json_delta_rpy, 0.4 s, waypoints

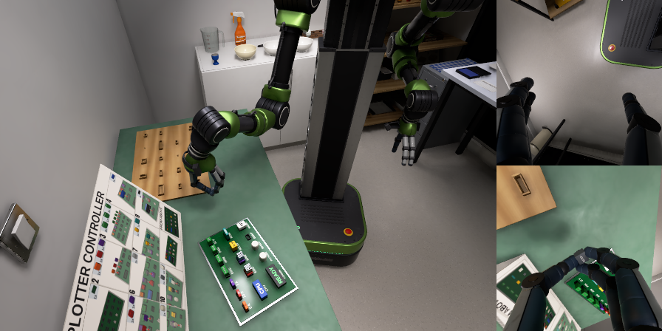R 517 -446 950, 2 18 -98, -13 98 18, 0, tips 0 -9 144, 12 15 146, -12 1 144. L 164 221 832, 37 0 -93, -93 0 -37, 126, tips 0 75 145, 12 -74 147, -12 -74 147. Base. Camera 1067 -227 1594, -71 -13 -69, -14 99 -4

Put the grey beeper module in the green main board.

{"right": {"position": {"x": 90.3, "y": 102.5, "z": -17.3}, "rotation": {"roll": 0.3, "pitch": -0.2, "yaw": 0.5}, "thumb": {"thumb_x": 0.0, "thumb_y": 20.3, "thumb_z": -10.6}, "index": {"index_x": 0.0, "index_y": -24.4, "index_z": -12.0}, "middle": {"middle_x": 0.0, "middle_y": -7.8, "middle_z": -3.8}}, "left": {"position": {"x": 0.1, "y": 0.1, "z": 0.1}}, "base": {"forward": -0.4, "left": -0.1, "turn_left": 0.0}}
